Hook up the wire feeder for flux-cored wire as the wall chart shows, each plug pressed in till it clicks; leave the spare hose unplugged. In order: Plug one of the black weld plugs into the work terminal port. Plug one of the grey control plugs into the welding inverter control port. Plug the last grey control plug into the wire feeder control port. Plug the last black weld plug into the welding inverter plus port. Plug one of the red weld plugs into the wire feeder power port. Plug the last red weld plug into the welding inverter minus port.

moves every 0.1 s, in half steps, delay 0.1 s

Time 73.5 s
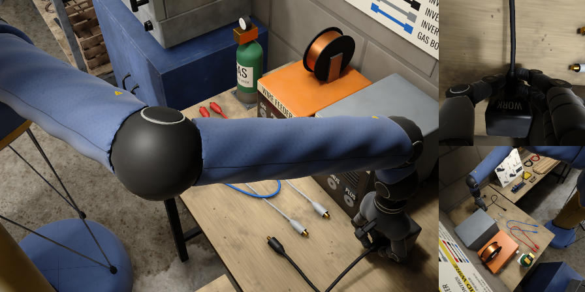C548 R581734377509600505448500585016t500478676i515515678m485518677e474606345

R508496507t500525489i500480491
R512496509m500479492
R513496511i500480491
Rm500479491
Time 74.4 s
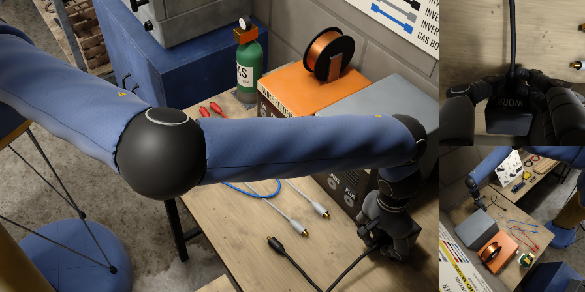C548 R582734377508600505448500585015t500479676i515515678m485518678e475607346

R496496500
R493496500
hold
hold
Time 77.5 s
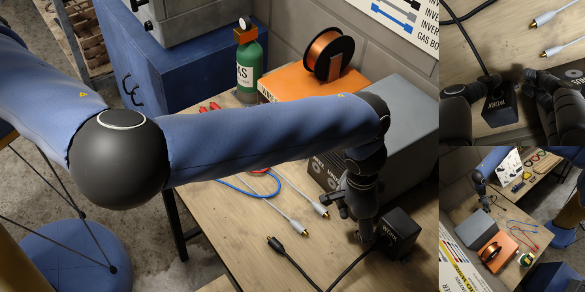C548 R565724389513599507499493600036t500470676i515528678m485529678e463599335

R439498566511572496500
R440498567511574496500
R446506566510574494500
R457524565509572495500
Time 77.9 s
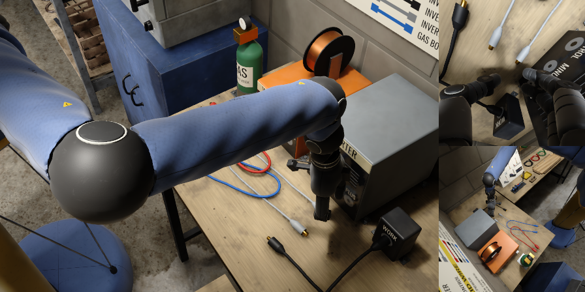C548 R554724403520598505550485585036t500470676i515528678m485529678e460599332

R472536556508564493500
R491536533506548494500e527532519
R499526514502530496500
R500510504
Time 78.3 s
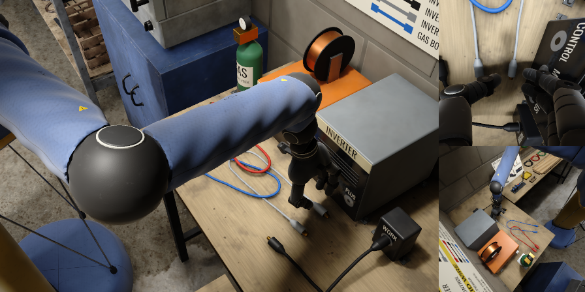C548 R551732411525597500577480560036t500470676i515528678m485529678e464605335

hold
hold
hold
R502512503507502492500
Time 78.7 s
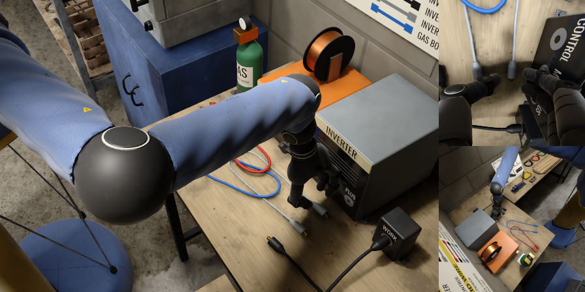C548 R551732411525597500578480559036t500470676i515528678m485529678e465605335

R507530508513506486500
R505540504509504488500
R499542498502502496500
R492532493491500512500
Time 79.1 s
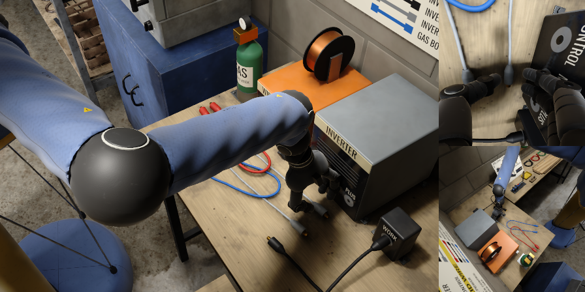C548 R553741412531595504578472556036t500470676i515528678m485529678e465605335

R487518494482500524500
R485512495481500527500
R487510494484500523500
R491504496489500513500
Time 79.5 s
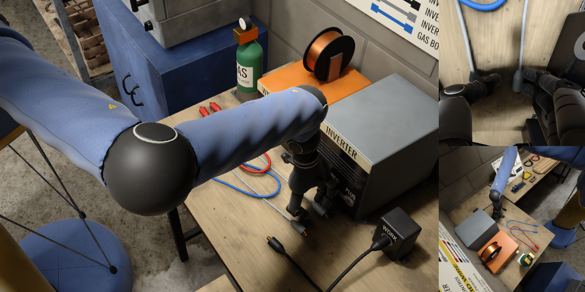C548 R550745410516598494581490558036t500470676i515528678m485529678e471610341

R495498499
hold
hold
R500496500498504501500
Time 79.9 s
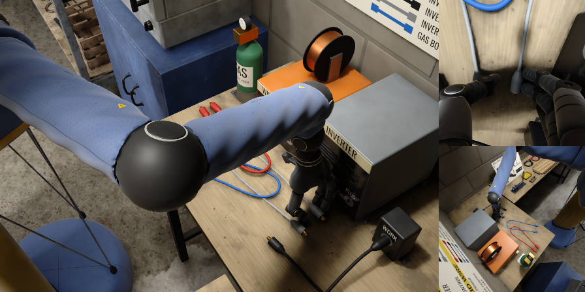C548 R550745410513599491581495558036t500470676i515528678m485529678e474612344

R503494501498506501500
R504496502500508500500
R501498502500508500500
hold
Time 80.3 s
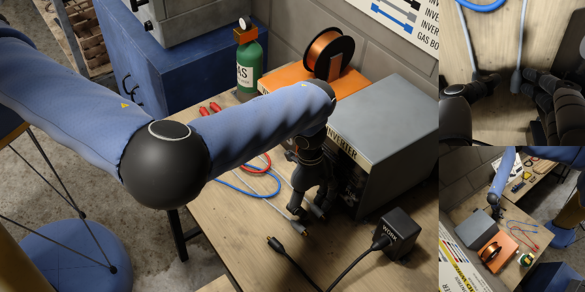C548 R550745410512599490584495554036t500470676i515528678m485528678e475613345

hold
R500498500500500500500
Rt500504500i500495500m500497500
Rm500496500
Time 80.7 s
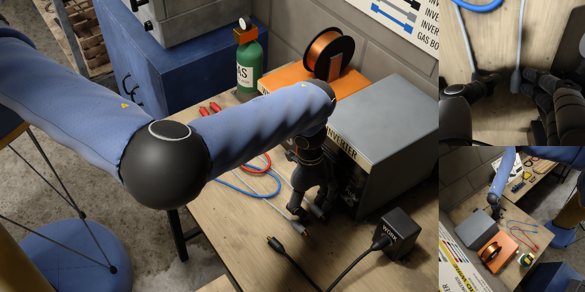C548 R550745410512599490584495554035t500470676i515528678m485527678e475613345

Rt500504500i500495500m500496500
Rt500504500i500495500m500496500
Rt500504500i500495500m500496500
Rt500504500i500495500m500496500
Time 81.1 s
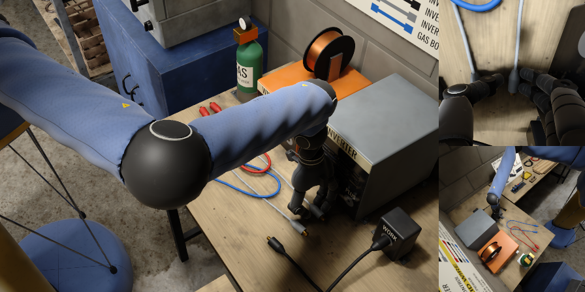C548 R551745410512599490584495554024t500476676i515522678m485523678e476613345

Rt500504500i500495500m500496500
Rt500504500i500495500m500496500
Rt500504500i500495500m500496500
Rt500504500i500494500m500496500
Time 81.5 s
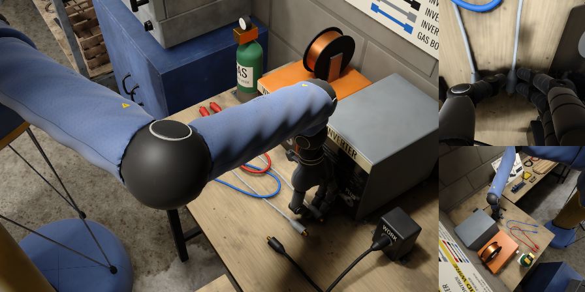C548 R551745410512599490584495554015t500480677i515517679m485518678e476613345

Rt500502499i500497499m500498499
Rt500508497i500493497m500494498
Rt500515494i500488495m500489496
Rt500517492i500487494m500488495
Rt500517493i500486495m500487495
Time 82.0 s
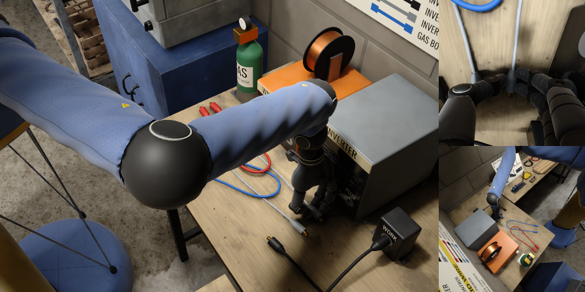C548 R551745410512599490584495554013t500481676i515516678m485517678e476613345

hold
hold
R495486499
R491476496
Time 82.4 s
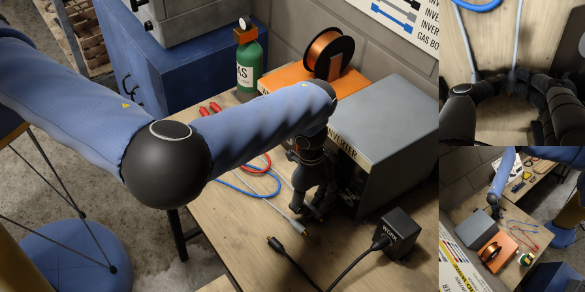C548 R551745410512599490584495554012t500482676i515515678m485517678e475613345

R490470494500496500500
R490464494500488500500
R489456497500466500500
R487450498498442501500e478486478
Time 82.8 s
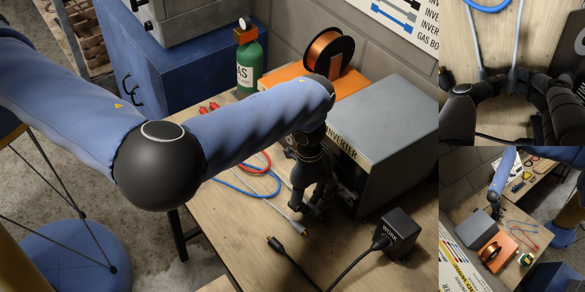C548 R549739409513599491580495560012t500482676i515515678m485517678e472609342

R487450510499428503500
R486456527499422503500
R478470538498418501500
R469482546498418501500
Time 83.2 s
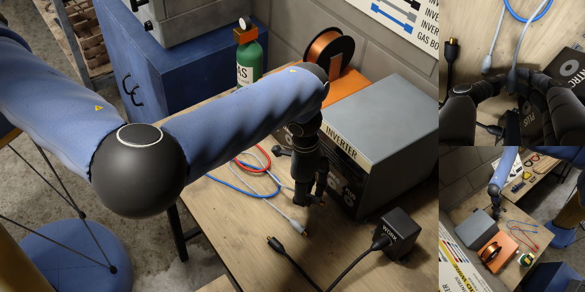C548 R546730413515599497538497593012t500482676i515516678m485517678e468606338

R464494546498418501500
R469500546498418501500e500502500
R485506546497422499500e509510508
R502510543497430499500e518514515
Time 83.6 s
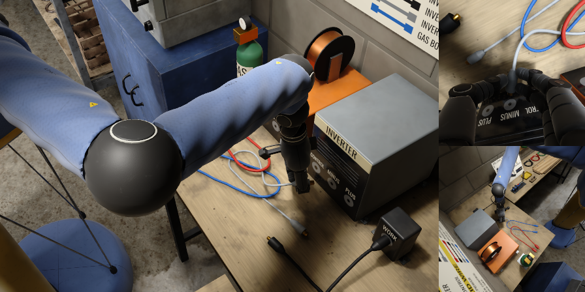C548 R541729422515599503485499599012t500482676i515515678m485517678e468605338

R514512531500448500500e520516518
R517510520501470502500
R508502507500488500500
R501496502
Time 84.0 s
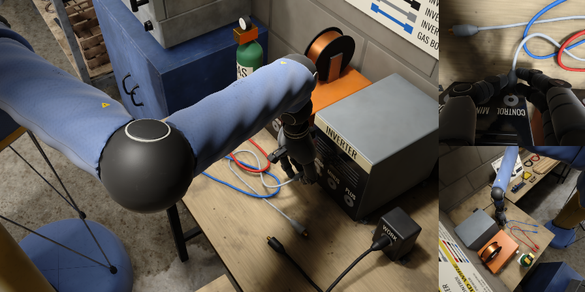C548 R544733429512599508447500585012t500482676i515515678m485517678e471608342

hold
hold
R505500504500498500500
R513500511
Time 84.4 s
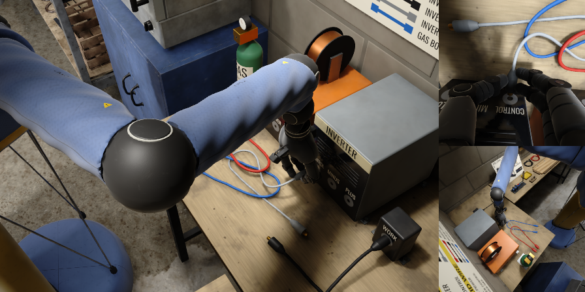C548 R544732429513599508447500585012t500482676i515515678m485517678e471608342

R514500513
R510498510
R508496507
R508494507
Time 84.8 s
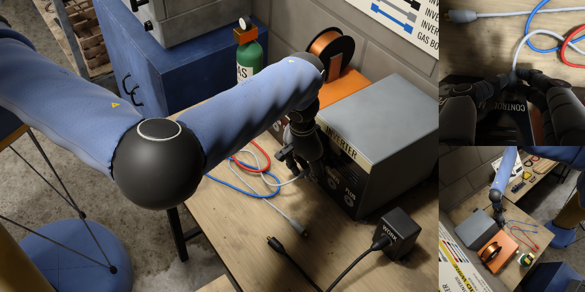C548 R547733432512599508446500584012t500482676i515516678m485517678e474611344

hold
R502496503
hold
hold
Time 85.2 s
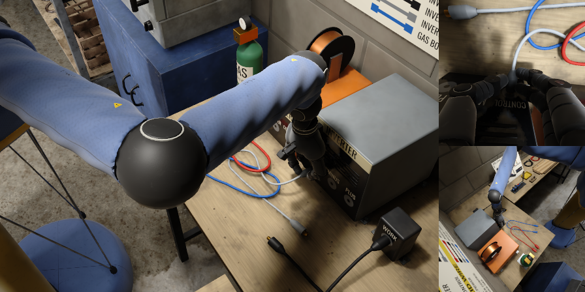C548 R548733432512599508446500584012t500482676i515515678m485517678e475611345

R505496504t500519492i500483493m500485494
R508496507t500525488i500479490m500481492
R510496510i500478490m500480492
R512496509501500497500t500525488
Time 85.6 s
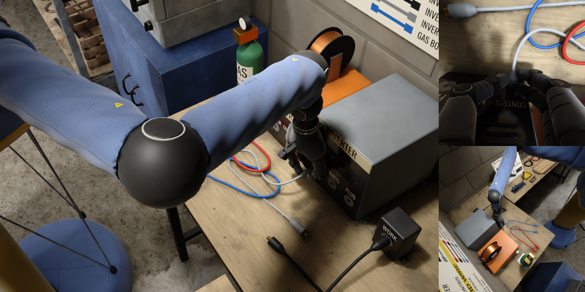C548 R549733432512599508446500584011t500483676i515515678m485517677e475612346

R511496507
Rm500480491
hold
hold
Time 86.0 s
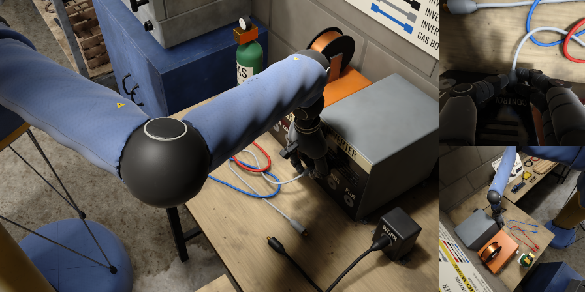C548 R550733433512599508446500584011t500483676i515515678m485517678e476612346

R502496503
R498496501
R495496499
R492496498
hold
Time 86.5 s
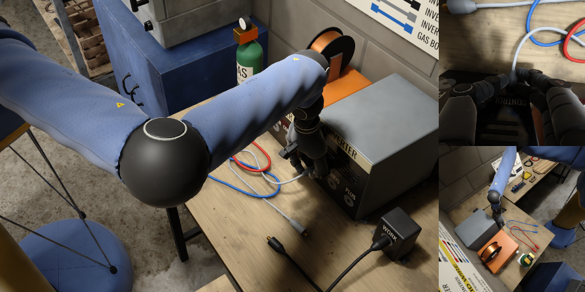C548 R549733433513599508446500584011t500482676i515515678m485516677e475612345

hold
Rt500513495i500489496m500490497
Rt500499500i500499500m500499500
Rt500498500i500501500m500501500
Rt500498500i500503500m500503500
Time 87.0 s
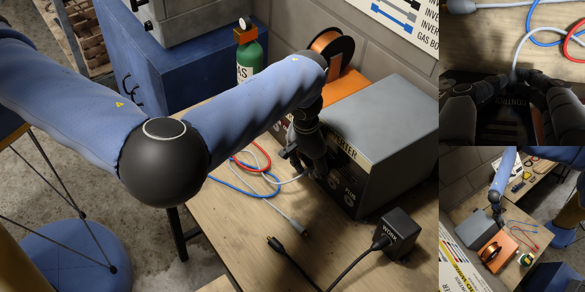C548 R549733433513599508446500584014t500480676i515516679m485517678e475611345

Rt500497500i500504500m500504500
Rt500495500i500508500m500507500
Rt500494500m500505500
Rt500497500
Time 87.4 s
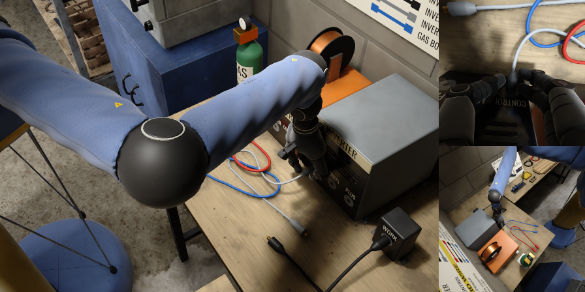C548 R549733433513599508446500584025t500475676i515522678m485523678e475611345

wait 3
R497496499
hold
hold
R490482494t500496500i500504499m500505500
R481468488500502500500
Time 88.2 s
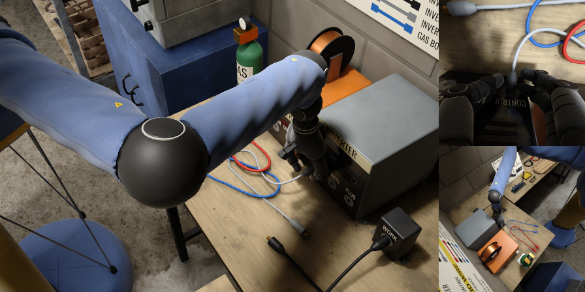C548 R549733433513599508446500584028t500474676i515525678m485524678e474611344

R475458473501520502500i500504500m500504500
R470458457501540502500
R472468444501560502500e468480468
R476480435501574502500
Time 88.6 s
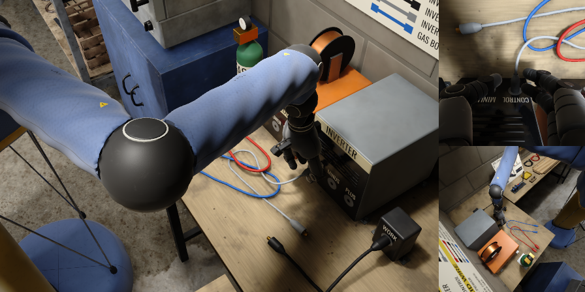C548 R544725425514599506464500593036t500470676i515529678m485529678e468605338

R482492434502580503500
R485498430502582503500
R486504432501582502500
R485512435503580501500e482498485
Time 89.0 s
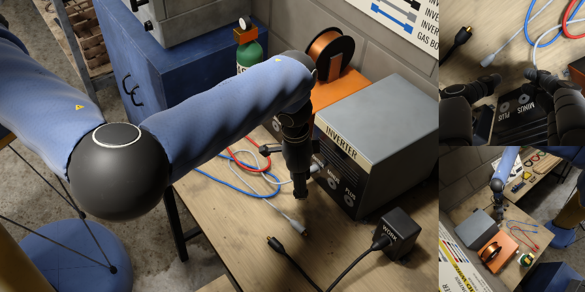C548 R541724411513599499523498597036t500470676i515529678m485529678e462601334

R487528450502576499500
R491540464502570499500
R494538482500554500500
R496526493500538500500
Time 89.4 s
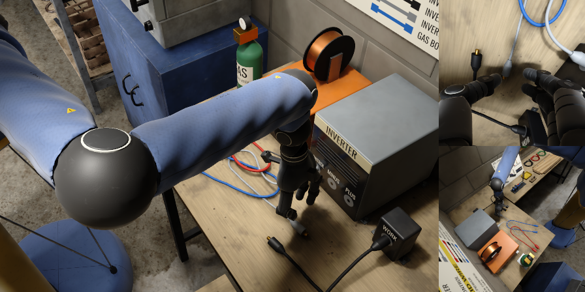C548 R539730401512599495567496575036t500470676i515529678m485529678e461602333

R496512500500518500500
R497502499500506500500
R497496499
hold
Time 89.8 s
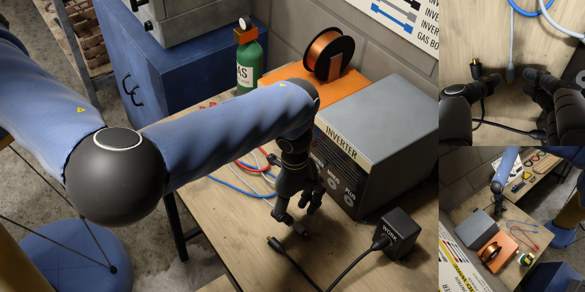C548 R538734400510599493579496561036t500470676i515529678m485529678e463603334

R497498499t500503500i500496500m500496500
R497514499500498500500t500504499i500497499m500497499
R496530500500496500500t500503500i500497500m500497500
R497540502t500504499i500496499m500497499
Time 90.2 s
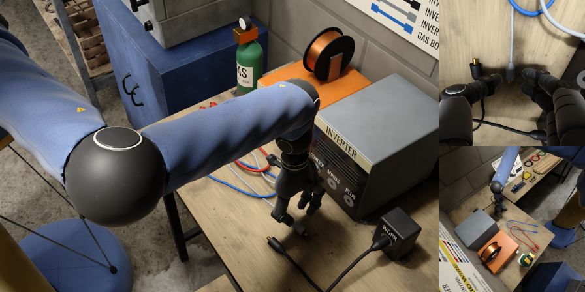C548 R538737400510599493578497562031t500473676i515526678m485526678e464604335

R497540499t500509497i500492498m500493498
R497530499t500501500i500499500m500499500
R496518500t500497501i500502501m500501501
R496508500
